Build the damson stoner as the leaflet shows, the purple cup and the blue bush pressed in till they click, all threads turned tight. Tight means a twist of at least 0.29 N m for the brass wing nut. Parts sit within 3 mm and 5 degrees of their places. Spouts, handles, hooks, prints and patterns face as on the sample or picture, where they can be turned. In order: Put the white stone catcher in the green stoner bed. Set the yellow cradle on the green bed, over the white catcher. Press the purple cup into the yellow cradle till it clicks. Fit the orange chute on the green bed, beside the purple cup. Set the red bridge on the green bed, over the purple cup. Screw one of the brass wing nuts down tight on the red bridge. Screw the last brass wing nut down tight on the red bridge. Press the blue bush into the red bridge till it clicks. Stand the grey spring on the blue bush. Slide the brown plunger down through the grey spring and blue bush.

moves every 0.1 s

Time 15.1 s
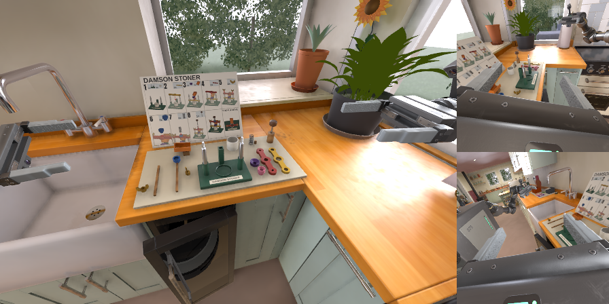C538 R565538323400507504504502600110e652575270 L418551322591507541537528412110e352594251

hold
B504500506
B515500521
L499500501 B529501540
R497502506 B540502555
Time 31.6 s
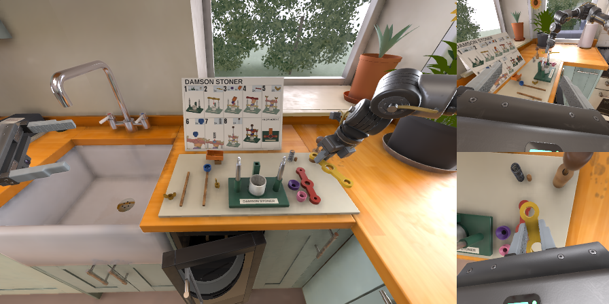C538 R584598364488594532593499537022e630522295 L418551322591507541537528412110e352594251

R455458489500472500500e483474501
R450463488499472501500e480477504
R447467487499472501500e477479507
R444472487500472501500e473481510
R443477486500472500500
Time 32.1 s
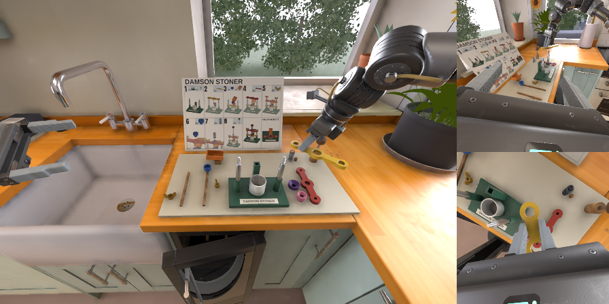C538 R560580359475594523567500574022e620511297 L418551322591507541537528412110e352594251

R441482485500472500500
R440485484500472500500
R440489485500472500500
R443493485500473501500
R449499487499476501500
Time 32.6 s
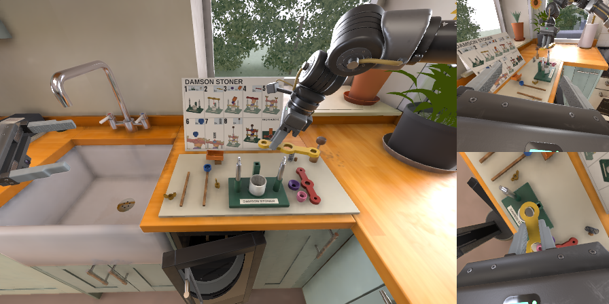C538 R533574352468594510527500596022e604505304 L418551322591507541537528412110e352594251

R455503488500479501500e467496512
R466507491500484500500
R475509492500487500500
R485509495500491500500
R493508498500494500500
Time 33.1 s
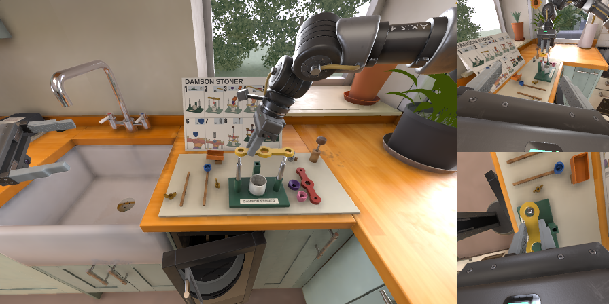C538 R517577347466594500501500600022e592505309 L418551322591507541537528412110e352594251

R499505500
hold
R500500499
hold
hold
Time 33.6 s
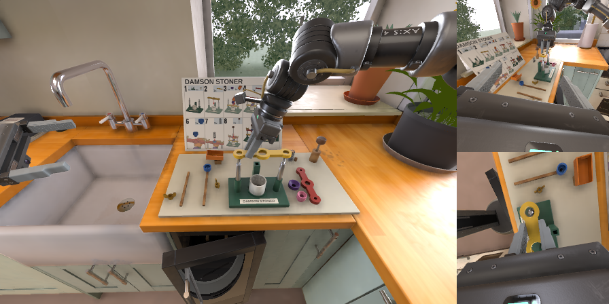C538 R516578347466594499499500600022e592505309 L418551322591507541537528412110e352594251

hold
R501502500
R502505500500499501500
R502510499
R502513499
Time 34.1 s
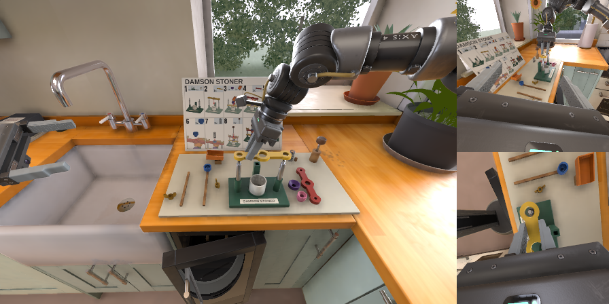C538 R517581347465594499498500600022e593507310 L418551322591507541537528412110e352594251

R501516500
R500518500
R500518500
R500518499
R500518500
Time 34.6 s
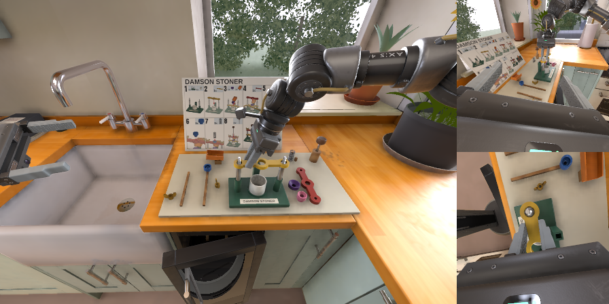C538 R517589347465594499498500600022e593511313 L418551322591507541537528412110e352594251

R500519500
R501519500
R501519500
R501518500
R500518500
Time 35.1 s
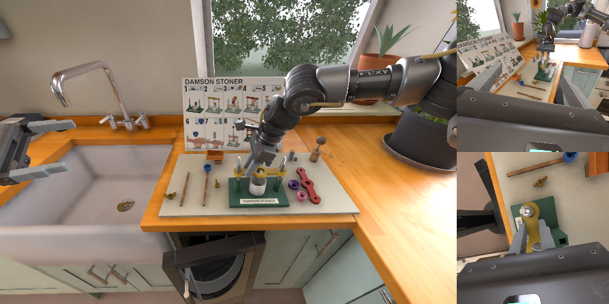C538 R517598347465594499498500600022e594517315 L418551322591507541537528412110e352594251

R500517500
R500516500
R500512500
R500508500
hold
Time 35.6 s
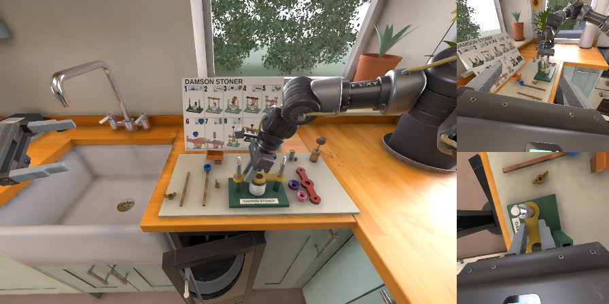C538 R516604347465594499498500600022e593521317 L418551322591507541537528412110e352594251

R501502500
hold
hold
R500501500500500499511
R500500500
hold
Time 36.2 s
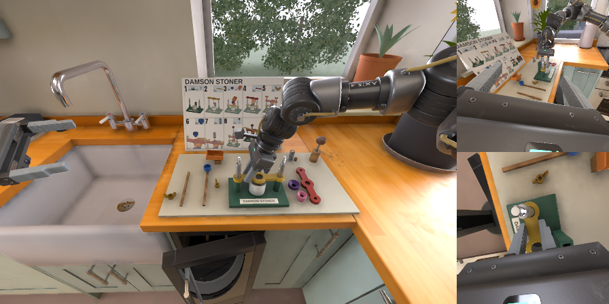C538 R517604347466594499498500600031e593521317 L418551322591507541537528412110e352594251

R500500500500500500500
hold
hold
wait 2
R501497500
R503492500
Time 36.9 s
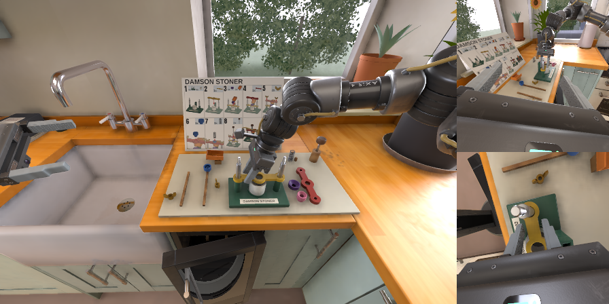C538 R517604347466594499498500600033e593521317 L418551322591507541537528412110e352594251

R509484500
R518476499
R529472499500501501500e523483483
R540474499500503501500e534485478
R548483499500508504521e545495475
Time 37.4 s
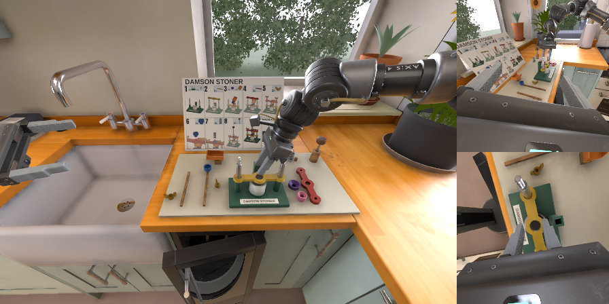C538 R529593347465594501500500600033e602515311 L418551322591507541537528412110e352594251

R552494499500516507500
R553506500501523510500
R553515501502527511500
R551523502503528511500
R548529503504528511500
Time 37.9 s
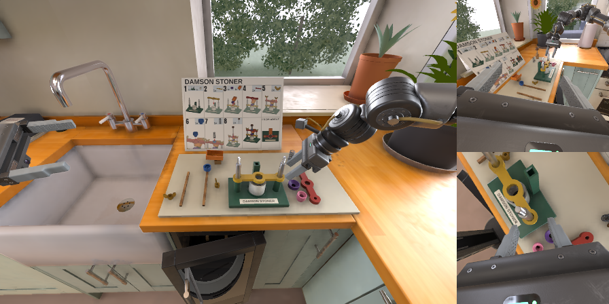C538 R553598347454586519538500592054e630525296 L418551322591507541537528412110e351594251

R541531504504526509500
R532531505505522508500
R523529506504518506500e521525481
R514526507504515505500
R506519507503511503500
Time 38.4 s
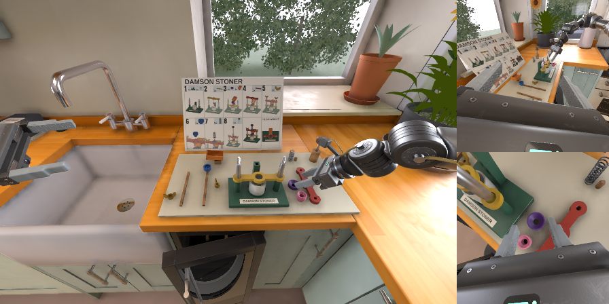C538 R565611350454579540566500575054e644539285 L418551322591507541537528412110e351594251

R501513506502507502500
R499507504501504501500
hold
hold
hold
R498503502
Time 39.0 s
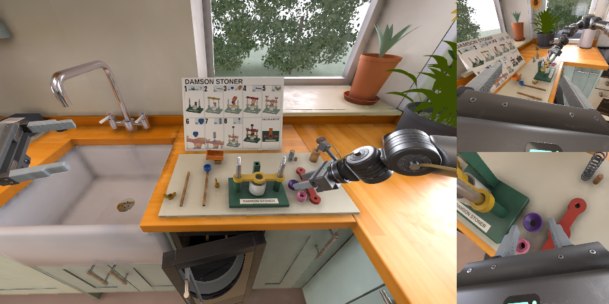C538 R565614351455578543569500572054e645542286 L418551322591507541537528412110e352594251

R495508504
R493512506501500501500
R492513506
R494510505
R496506503
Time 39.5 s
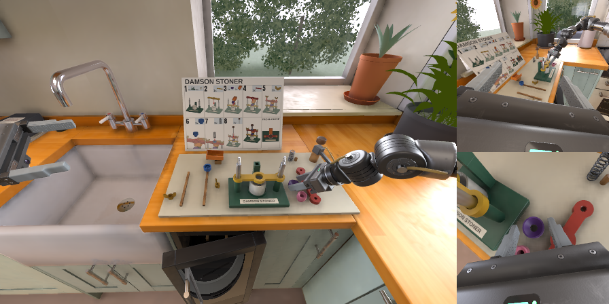C538 R562619353454577544569500572054e643545289 L418551322591507541537528412110e352594251

hold
hold
hold
R500500500500500500473
hold
R500501500
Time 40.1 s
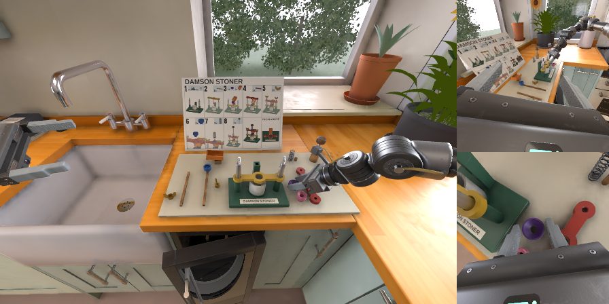C538 R562619354454577544569500572041e642545290 L418551322591507541537528412110e352594251

hold
hold
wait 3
R500495500
R500487500
R500473500500504500500
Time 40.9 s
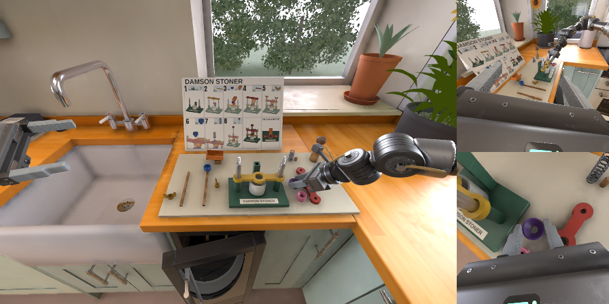C538 R562617354454577544569500572039e642544289 L418551322591507541537528412110e352594251

R499462499500507500500e497475497
R497450496500511500500
R493443492500512499500
R488440486500513499500
R483442482499514499500e480450501
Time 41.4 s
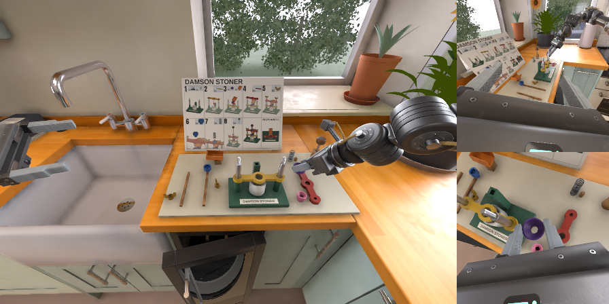C538 R559593350463577552581500558039e640530288 L418551322591507541537528412110e352594251

R476449476499514500500e472445503
R469457471499514500500
R460471467500513500500
R454486469500514499500
R451508480500514499500e414454531
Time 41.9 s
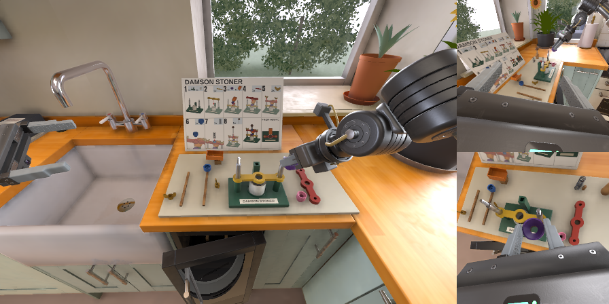C538 R542578337476577559592499538039e619504292 L418551322591507541537528412110e351594252

R452525495499514500500e407473537
R462536513499513501500e421497538
R473537525500512501500
R486532529500510501500
R493525526500508500500
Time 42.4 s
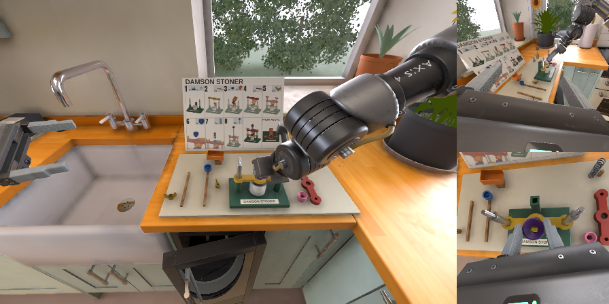C538 R528593344487578562598500520039e586501308 L418552322591507541537528412110e352594251

R497517519500506500500
R498510512
R498504506
hold
hold
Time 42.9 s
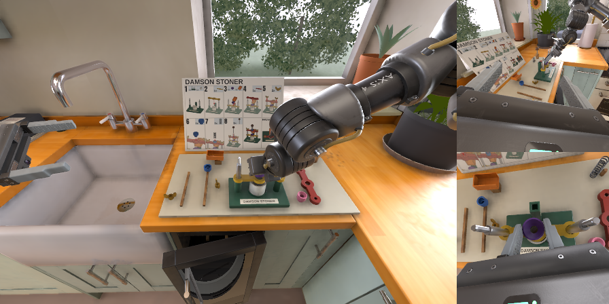C538 R527597349490578562599500516039e582506312 L418552322591507541537528412110e352594251

hold
hold
R501501499
R501503499500501501500
R502505498
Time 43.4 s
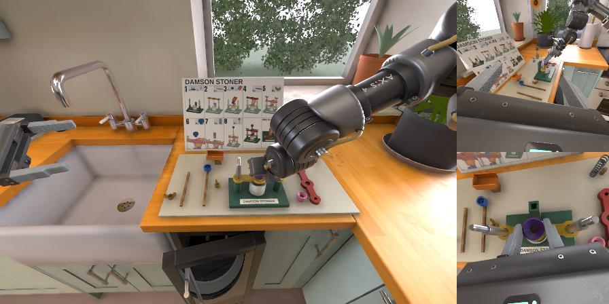C538 R527597349490578562599500516039e582506313 L418552322591507541537528412110e352594251

R502507499
R502507499
R501507500
R500506500
R500507500
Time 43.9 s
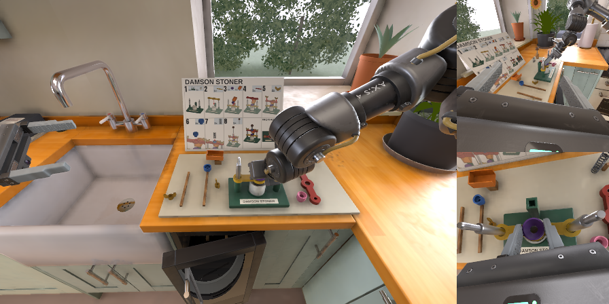C538 R528600349490577562599501515039e582509314 L418551322591507541537528412110e352594251

R500507500
R500509499
R500511499
R500514500
R500516500
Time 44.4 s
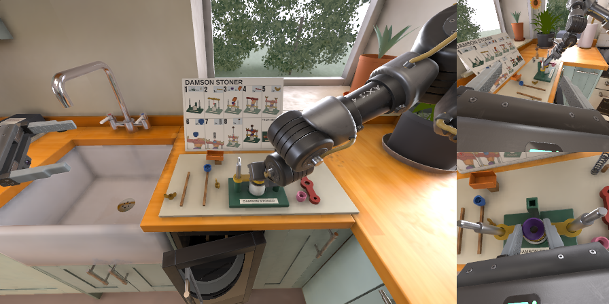C538 R527601349490576564599500515039e581510316 L418552322591507541537528412110e352595252

R501518500
R501518500
R501518500
R501519500
R501502503500500500500 L501501504
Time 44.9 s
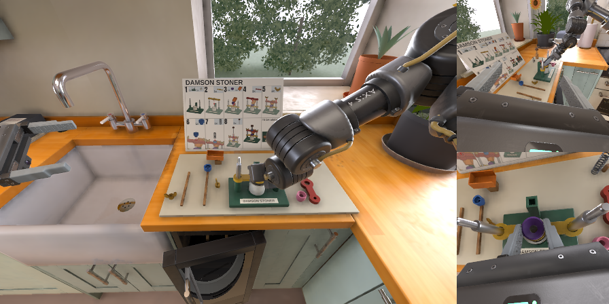C538 R528602350490575566599500515038e580511317 L418552322591507541537528412110e352595252

hold
R501502504
hold
hold
hold
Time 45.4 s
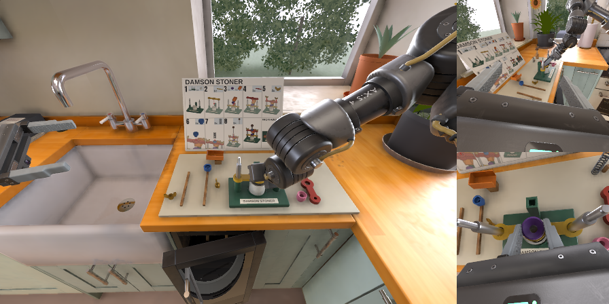C538 R528601349490575565599500515038e580510316 L418551322591507541537528412110e352595252

R501501501
hold
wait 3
R501500500
hold
hold
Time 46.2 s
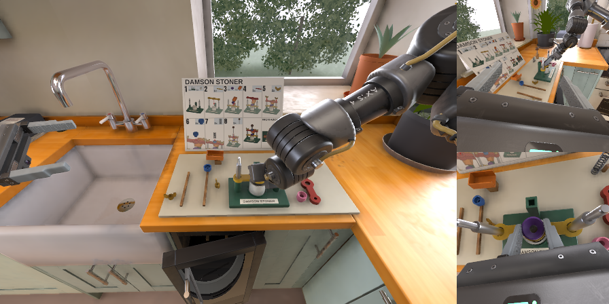C538 R528601349490575565599500515038e580510315 L418552322591507541537528412110e352595251

hold
R500500501500500500511
R500501502
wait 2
R500501501
hold
R500500501
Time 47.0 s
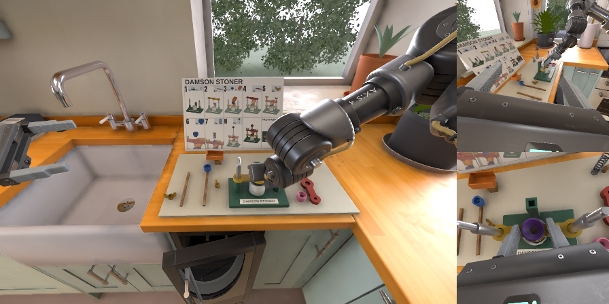C538 R528602349490575565599500515049e580510316 L418552322591507541537528412110e352595251

R500497501
R500493501
R499489502
R499488502
R499489501
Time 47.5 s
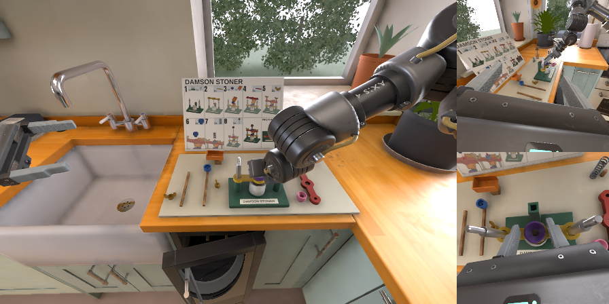C538 R527598350490575565599500515049e581508314 L418552322591507541537528412110e352595251

R500492501
R500495501
hold
hold
R500500499500500500474
R500501499
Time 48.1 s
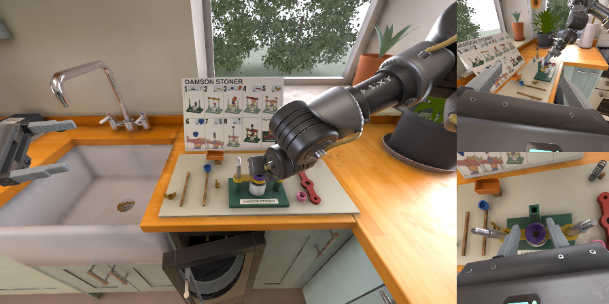C538 R527596350490575565599500515049e582507313 L418552322591507541537528412110e352595251

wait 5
R500500500
hold
hold
R500501500
R500503500
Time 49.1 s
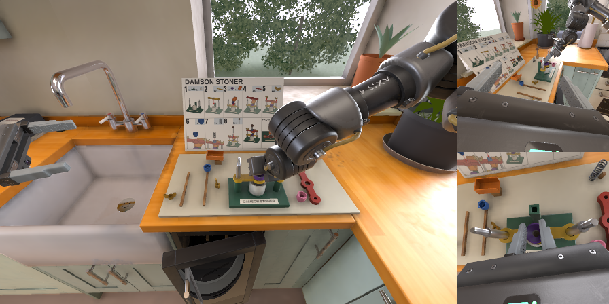C538 R527596350490575565599500515023e582507313 L418552322591507541537528412110e352595251

R500505500
R501506500
R501506500
R501507500
R501509499
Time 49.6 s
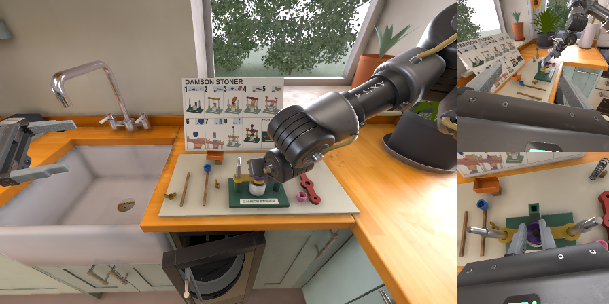C538 R527598350490575566599500515023e581509315 L418552322591507541537528412110e352595251

R501512500
R501514500
R501517500
R501519499
R501521500
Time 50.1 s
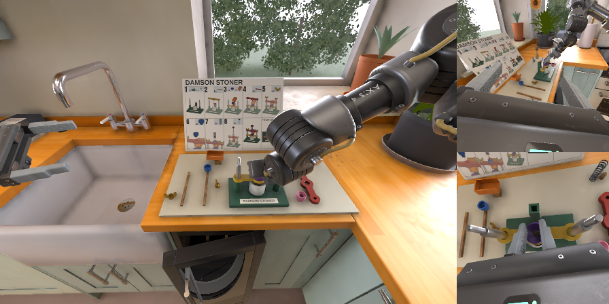C538 R527598351490573568599500515023e580510316 L418552322591507541537528412110e352595252

R501523500
R501526500
R501502504499500500500
hold
R500503506500500500500 L501501505
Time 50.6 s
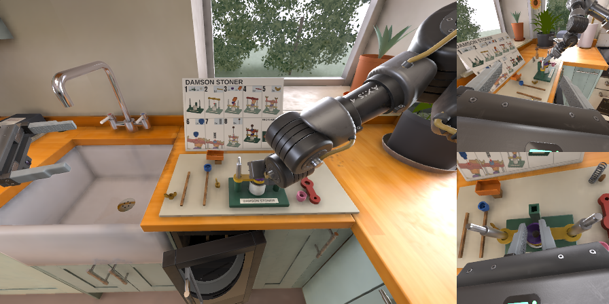C538 R527598351489571570599500515023e580509315 L418552322591507541537528412110e352595252

hold
hold
hold
hold
hold
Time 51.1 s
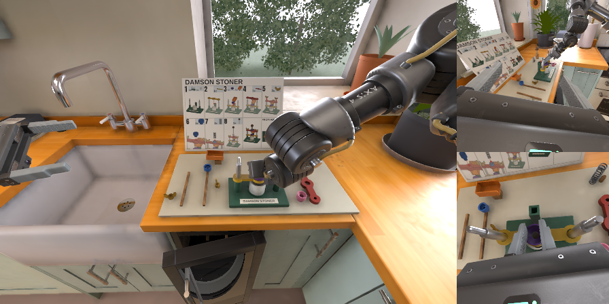C538 R527598351489571570599500515023e579510316 L418552322591507541537528412110e352595252

hold
R500500501500500500500
hold
hold
hold
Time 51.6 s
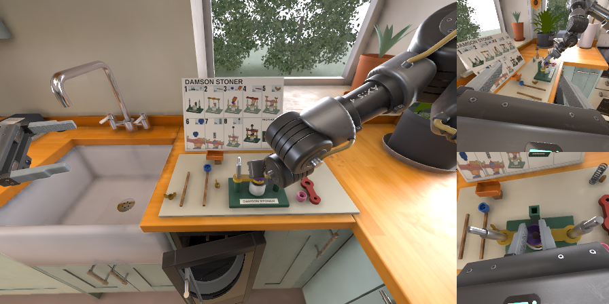C538 R527598351489571570599500515023e579509315 L418552322591507541537528412110e352595251

hold
R500500500
hold
hold
hold
R500501500500500500526
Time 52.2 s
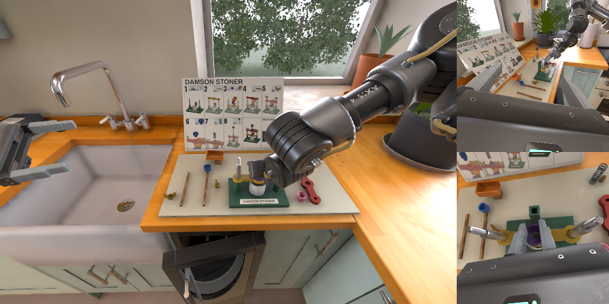C538 R527598351489571570599500515023e579509315 L418552322591507541537528412110e352595251

R501502501
R501503501499500500500
hold
hold
hold
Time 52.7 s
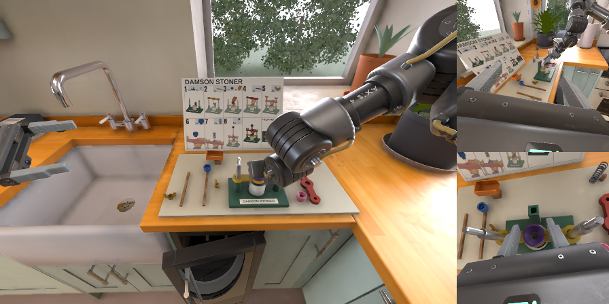C538 R527599351489572569599500515049e580510315 L418552322591507541537528412110e352595251

hold
hold
R501498500
R501493500
R500487501500499500500
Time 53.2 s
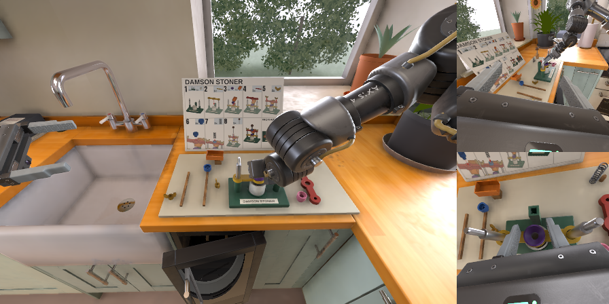C538 R527598351489572569599500515049e580509315 L418552322591507541537528412110e352595251

R497479502500492500500
R494474505500484500500
R489473516500477500500
R484478527499472500509
R479488536499469501500e544533500
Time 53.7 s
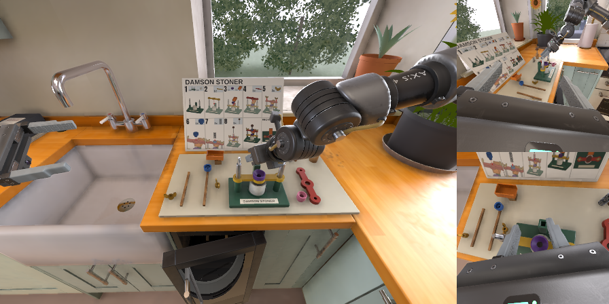C538 R523587357473572564592499540055e598512312 L418552322591507541537528412110e352595252

R476499540500468501500
R474508540500468501500
R474514538500468500500
R475518536500468500500
R476521534500468501500
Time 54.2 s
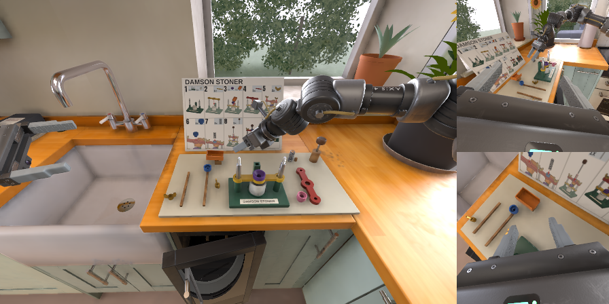C538 R512590374445573541560500580058e603528316 L418552322591507541537528412110e352595251

R476525532500468501500
R475527530500468500500
R476526526500471500500
R478524521501474500500
R482521514501478500500
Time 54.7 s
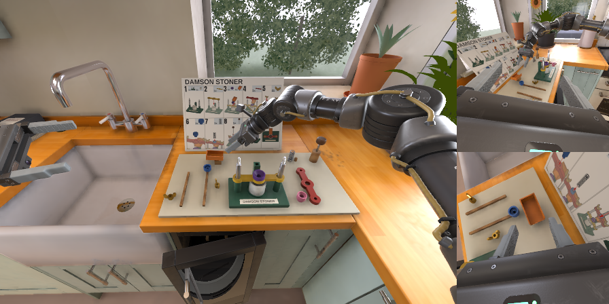C538 R502600387432573512519501598058e583539325 L418552322591507541537528412110e352595251

R485517509501483500500
R490511504500489500500
R494507501500493500500
R497503500
hold
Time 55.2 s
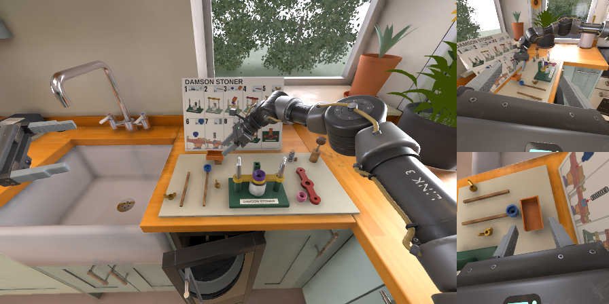C538 R496607390432573497496500600058e568544328 L418552322591507541537528412110e352595251

R500500500
hold
hold
R498500500500501501500
R495502499500502501500
R491507498500502501500
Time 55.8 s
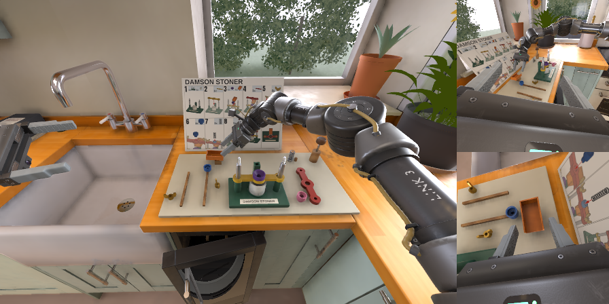C538 R495607390431572498497500600058e568545328 L418552322591507541537528412110e352595251

R486513498500502501500
R484516499
R485515500
R489511500
R494507500
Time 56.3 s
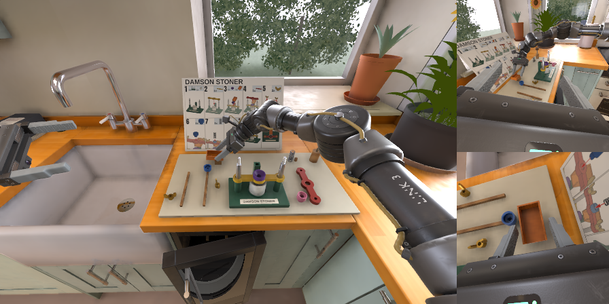C538 R489614390430572499499500600058e564550328 L418552322591507541537528412110e352595251

R497503499
hold
hold
R500500500500500500480
hold
R500500500
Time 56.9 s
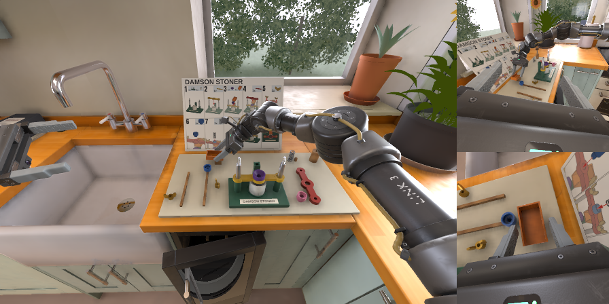C538 R488614390430572499499500600054e563550328 L418552322591507541537528412110e352595251

hold
hold
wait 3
R500495500
R500489500
R500481500500501500500
